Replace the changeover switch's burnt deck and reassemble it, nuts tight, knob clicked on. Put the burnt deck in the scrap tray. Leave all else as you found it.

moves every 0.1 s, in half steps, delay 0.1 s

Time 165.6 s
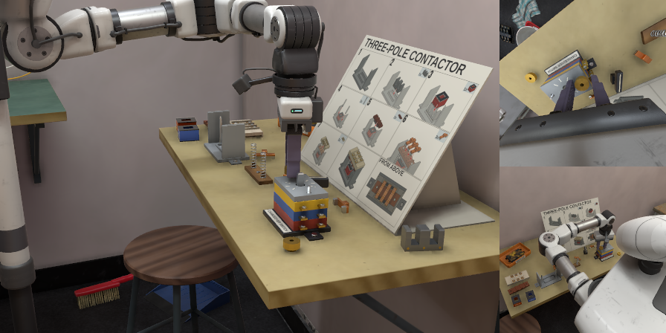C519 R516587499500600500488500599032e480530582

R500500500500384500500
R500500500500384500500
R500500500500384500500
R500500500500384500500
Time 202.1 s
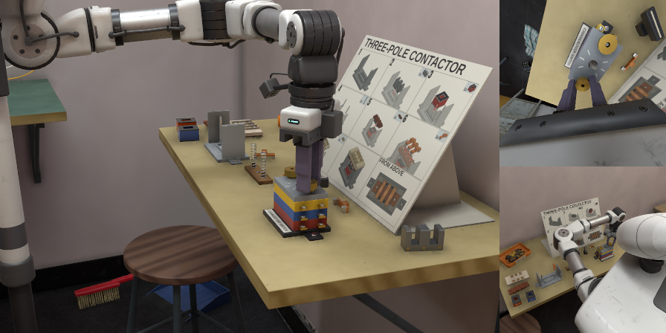C519 R521587481500600499560501580025e486531565

R501500503500528500500
hold
hold
R500500500498500499500
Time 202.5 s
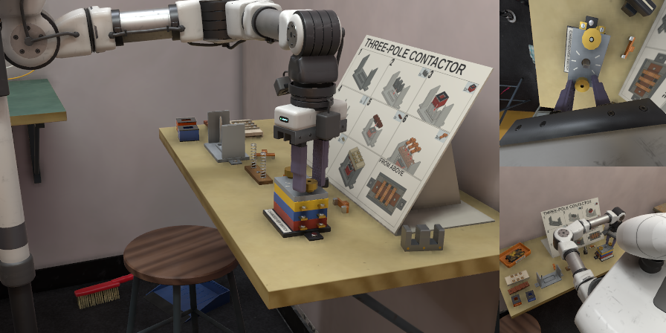C519 R522587481500600500576500565032e486531565

hold
hold
R500500500500454500500e499504502
R500500500500408500500
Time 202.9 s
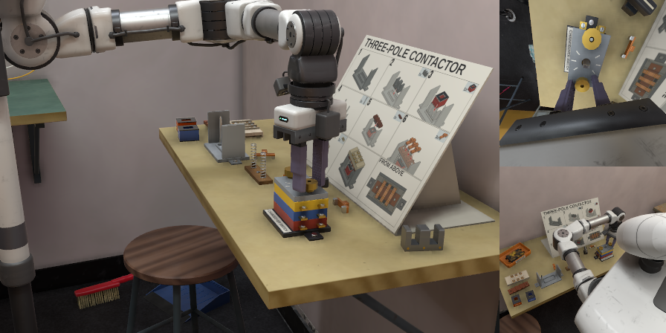C519 R521587481500600499574500567032e486531565

R500500500499386502500
R500500500499384502500
R500500500499382502500
R500500500502384501500
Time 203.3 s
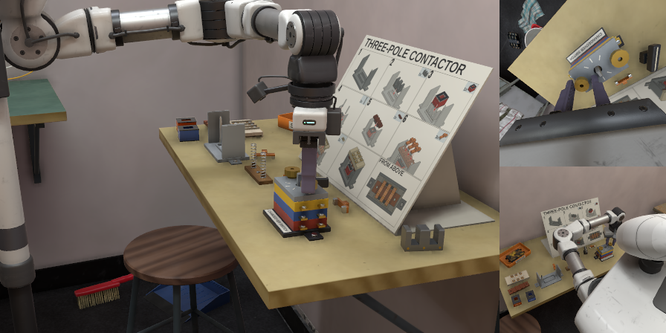C519 R521587481500600499502501600032e486531566

R500500500502384501500e501500498
R500500500499384502500
R500500500497384501500
R500500500500384500500
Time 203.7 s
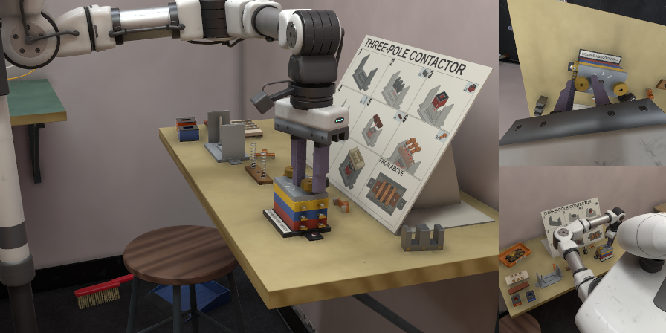C519 R521587481500600499427501569032e486530565

R500500500502384501500
R500500500499384502500
R500500500499384502500
R500500500500384500500
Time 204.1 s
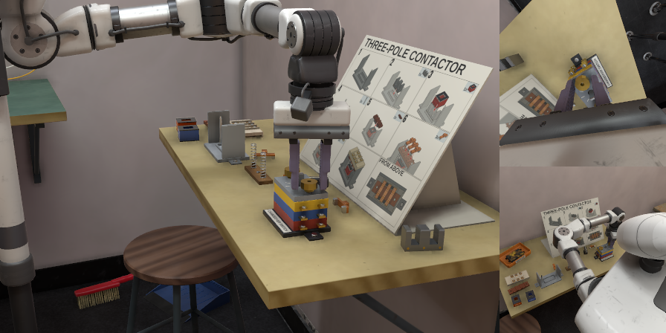C519 R521587481500600499400500492032e485528565

R500500500500384500500
R500498500500384500500
R500500500499382502500
R500500500499382502500
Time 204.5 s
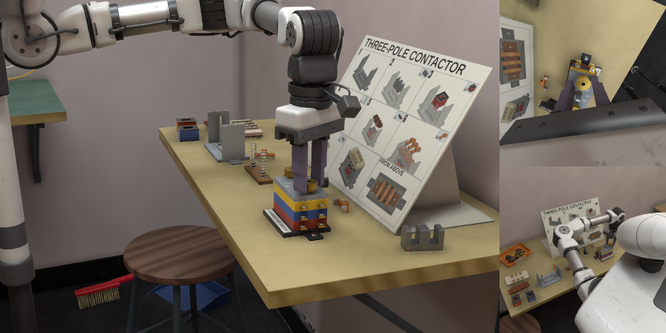C519 R521587481500600499439500421032e485526565

R500500500500384500500
R500498500502384501500e499492497
R500500500499384502500
R500500500499384502500
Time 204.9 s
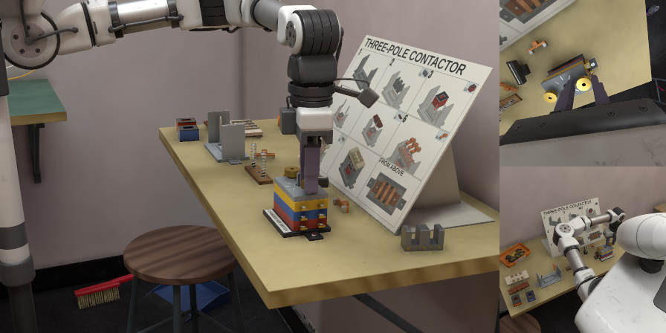C519 R521587481500600499518499402032e485523565

R500500500500384500500
R500500500502384501500
R500500500501384503500
R500500500499392502500
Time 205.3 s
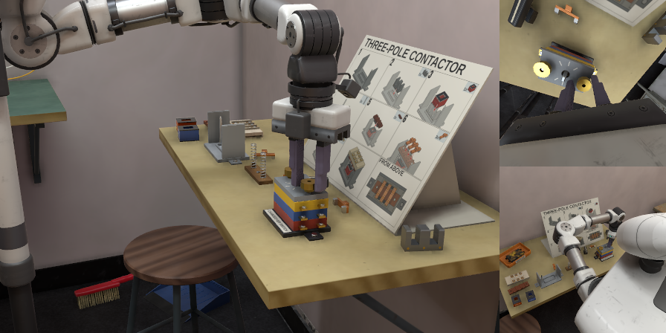C519 R521587481501600499579499439032e484521565

R500500500500430500500
R500500500500472500500
hold
R500500500500500500482
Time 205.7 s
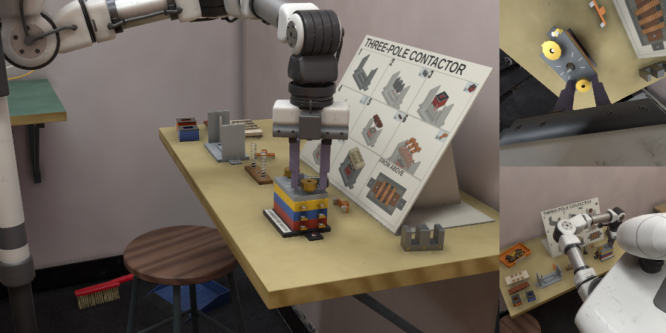C519 R522587481500600499599500487032e484518564

hold
hold
hold
hold
hold
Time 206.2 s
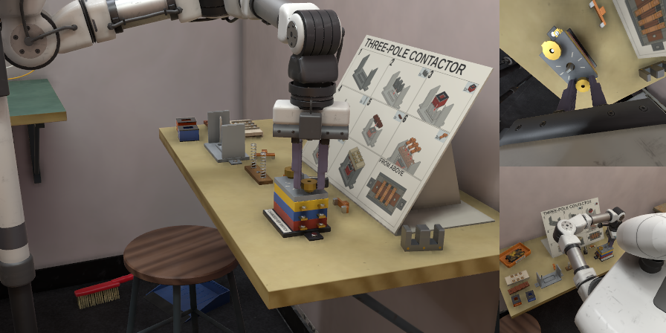C519 R522587481500600499599500487025e484518564

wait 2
R498500499500546500500
R498500499500594500500
R498500499500616500500
R498500499501618498500
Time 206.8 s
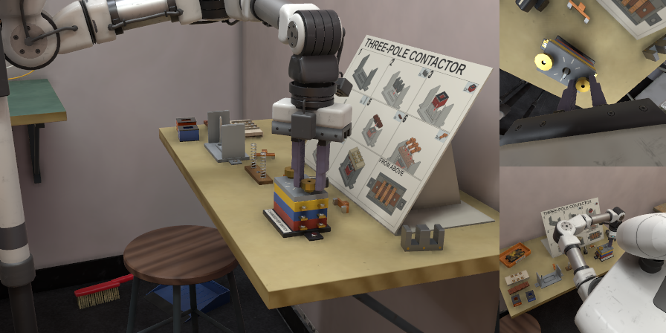C519 R522587481500600499585500448025e484520564

R498500499499618497500
R497500501498618499500
R496500500498618499500
R495498502498618499500
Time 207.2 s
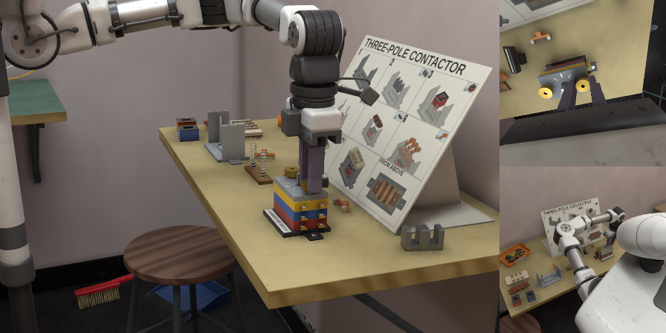C519 R522587481500600499518499402025e485522564

R495498502498616499500
R497498503500616500500
R496498505500618500500
R496498505500618500500
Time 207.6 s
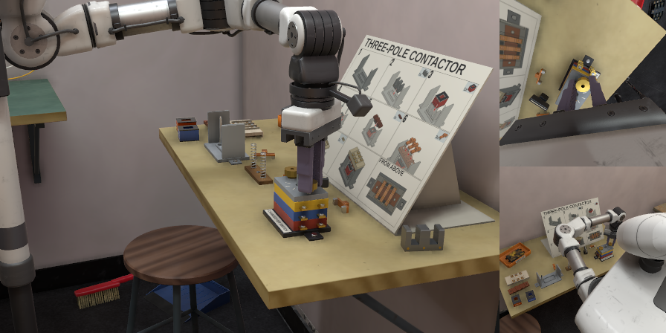C519 R522587481500600499440500420025e485525564

R496498505500618500500
R497498507500618500500
R497498507500616500500
R499498508503616499500
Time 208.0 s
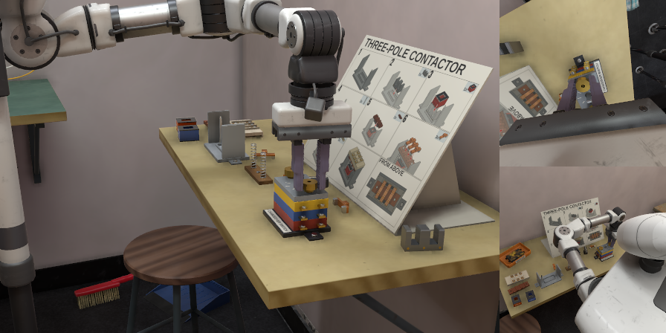C519 R522587480500600498400500492025e485527565

R499498508503618499500
R502498507501618498500
R502498507501616496500
R502498507501616496500
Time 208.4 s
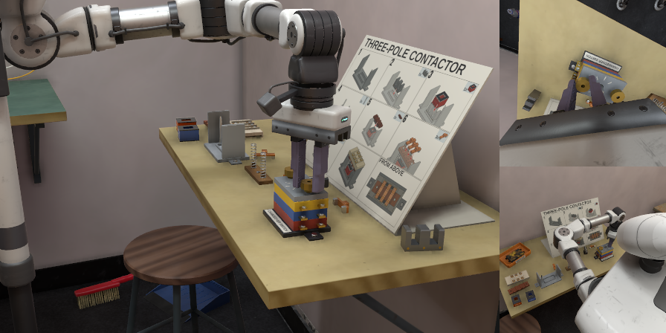C519 R521587481499600498428500569025e486529565

R504498506501616496500
R504498506499616497500
R504498506499618497500
R505498504500618496500
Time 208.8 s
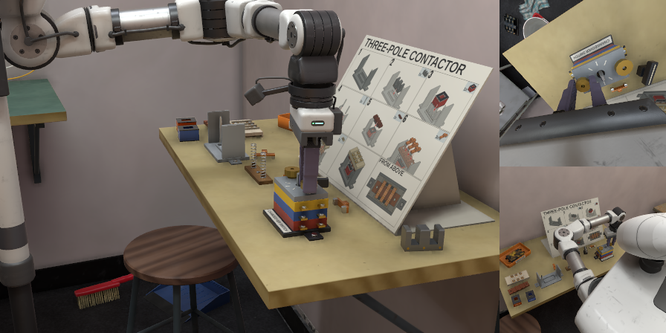C519 R521587481499600499502501600025e486530565

R503498503499616497500
R504498501499608497510
R504498501499570497507
R504498501498528499500
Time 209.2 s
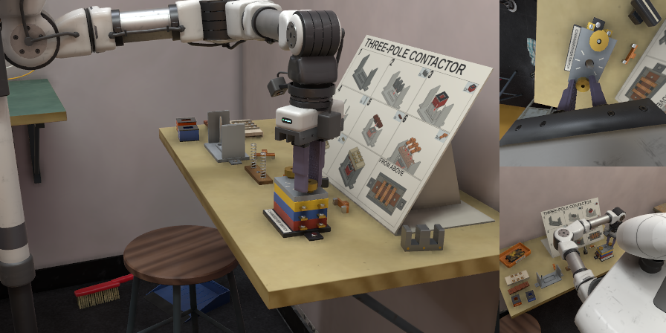C519 R521587481500600500572500569025e486531565

R504498501498506499500
hold
R500498500
hold
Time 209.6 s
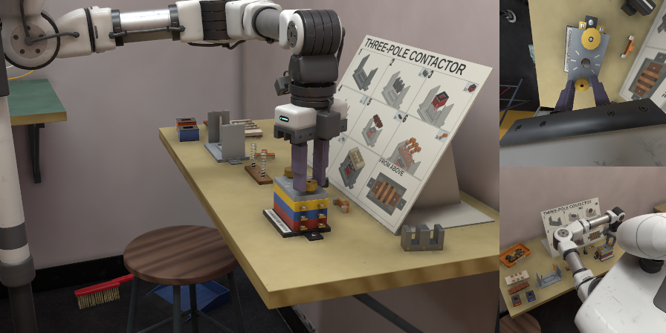C519 R522587481500600499576501565032e486531565

hold
hold
R500500500500454500500e499504502
R500500500500406500500
R500502500500384500500
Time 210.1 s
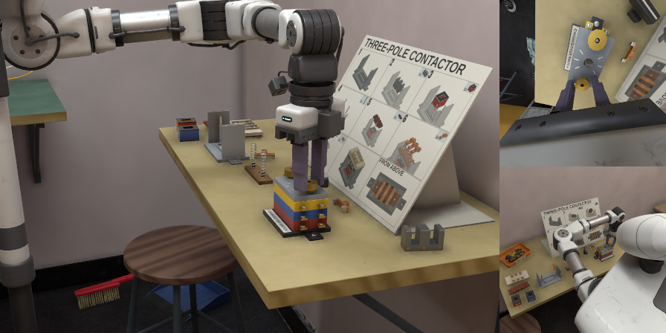C519 R521587481500600499560501580032e486531565

R500500500499384502500
R500500500499384502500
R502500501499384502500
R500500500500384500500e500498500
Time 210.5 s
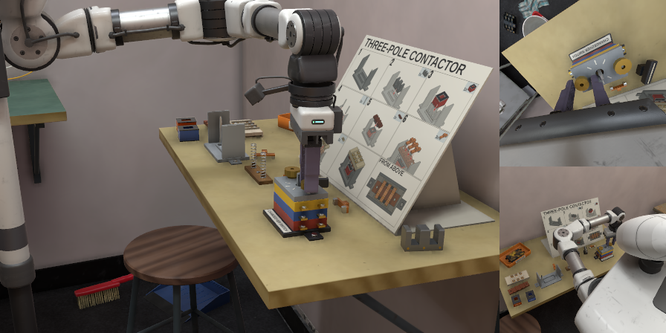C519 R521587481500600499481501598032e486530565

R500500500500384500500
R500500500499384502500
R500500500499384502500
R500500500499384502500
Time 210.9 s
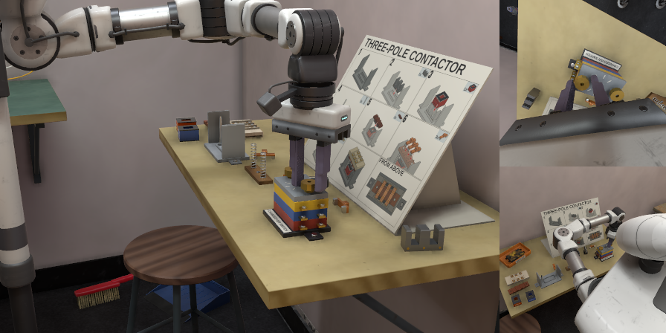C519 R522587481500600499415501552032e485529565

R500500500499384502500
R500500500499384502500
R500500500502384501500e501498498
R500502500502384501500
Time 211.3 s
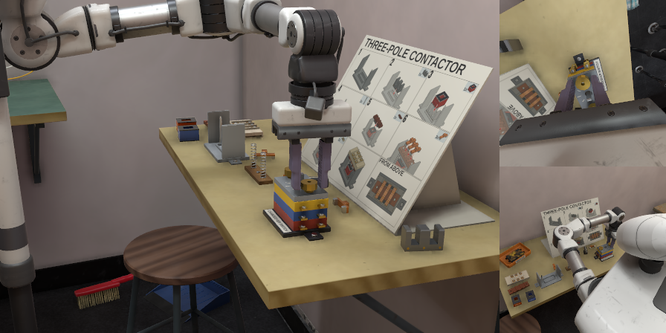C519 R522587481500600499404500472032e485527565

R500502500500382500500
R500500500500382500500
R500498500499384502500
R500500500499384502500
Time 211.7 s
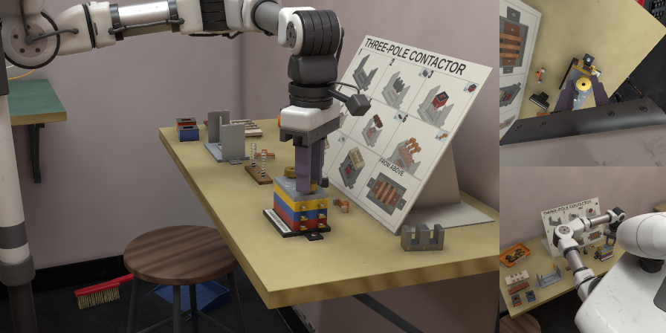C519 R522587481500600499457500410032e485526565

R500502500500384500500
R500500500500384500500
R498500499499384502500
R500500500499384502500
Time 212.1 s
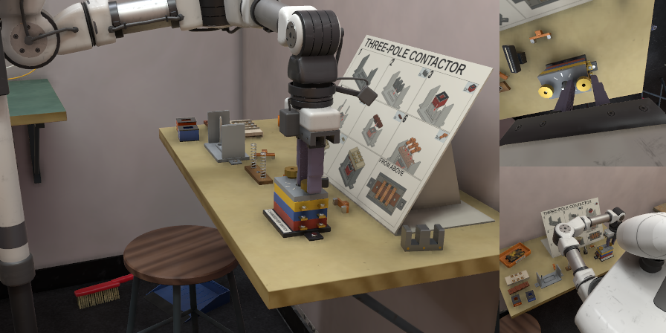C519 R522587481500600499538499408032e485523565

R500500500502384501500
R500500500502384501500
R500500500499392502500
R500500500499430502500
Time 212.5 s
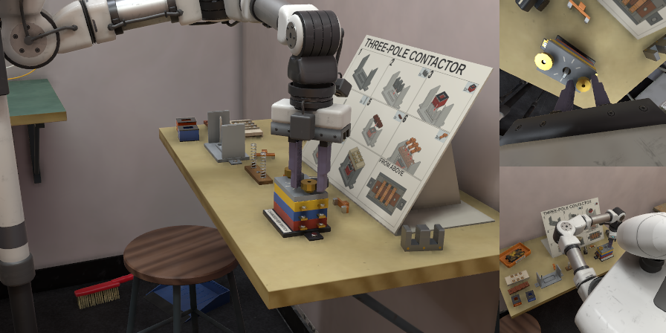C519 R521587481500600499594499466032e484520564

R500500500500472500500
hold
R500500500500500500483
hold
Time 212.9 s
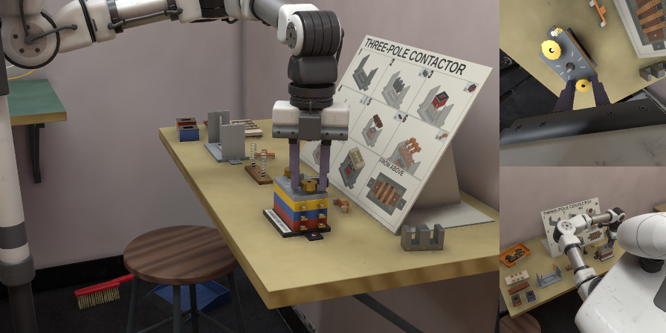C519 R521587481500600499599500487032e484519564

hold
hold
hold
hold
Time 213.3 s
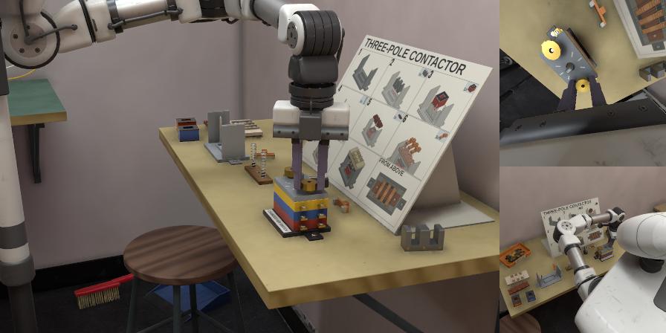C519 R522587481500600499599500487024e484519564

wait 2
R500500500500548500500
R500500500501594498500
R500500500501614498500
R497500501501616498500
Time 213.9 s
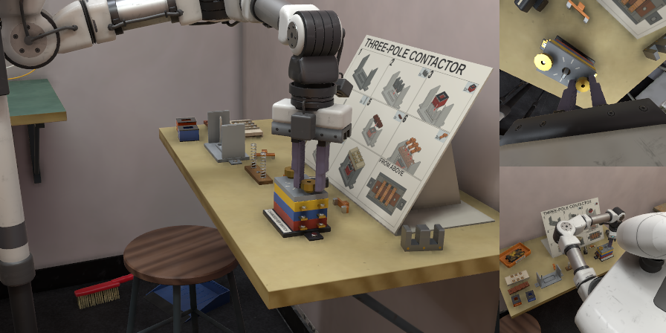C519 R522587481500600499585500447024e484520564

R497500501499616497500e502520505
R497500501498616499500
R497500501498616499500
R497500503500616500500
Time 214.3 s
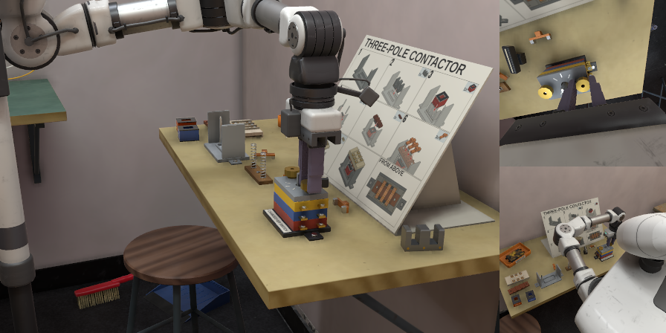C519 R522587481500600499518499402024e485524564

R497500503500616500500
R497500503500618500500
R497500503498618499500
R496500505498616499500
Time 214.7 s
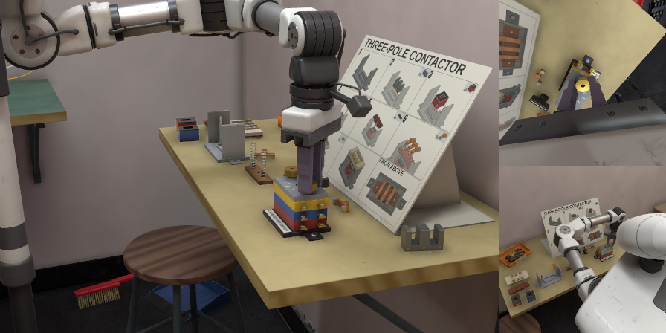C519 R522587481500600499439500421024e485526564

R498500506500616500500
R498500506502616501500
R498500506503616499500
R500498506501616498500
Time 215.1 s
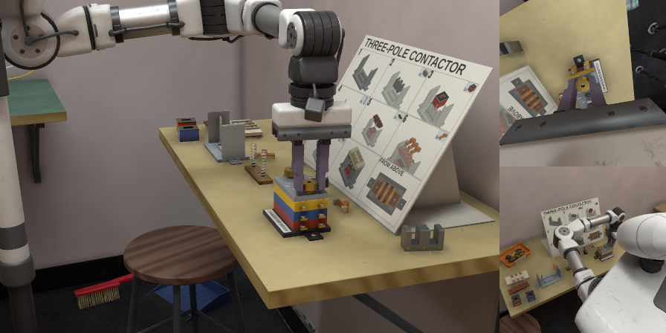C519 R522587481500600498400500492024e485528565

R500498506501616498500
R500498506501616498500
R500498504501616498500
R502498505501616496500
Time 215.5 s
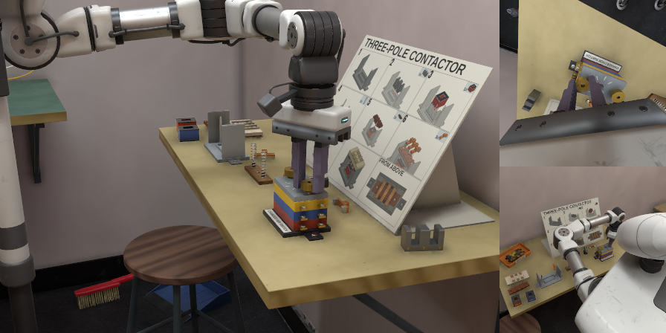C519 R521587481499600499428500569024e486530565

R502498505500616496500
R502498505500616496500
R502498505499616497500
R503498503499616497500
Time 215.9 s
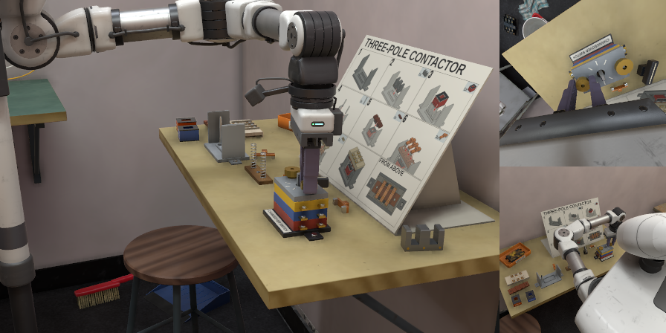C519 R521587481499600500503501600024e486531565

R503498503499616497500
R503498503497608497510
R501498503497570497508
hold
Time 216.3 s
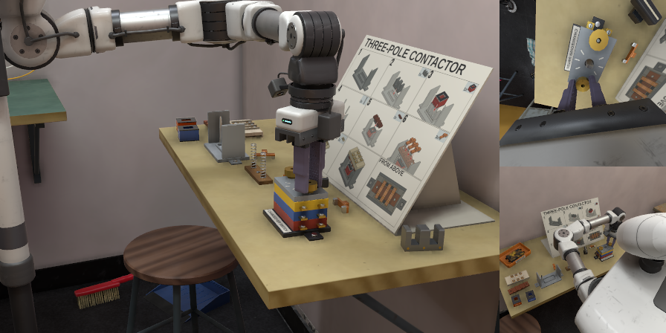C519 R521587481500600500573500569024e486531565

hold
R502498501
R502500501500500500500
hold
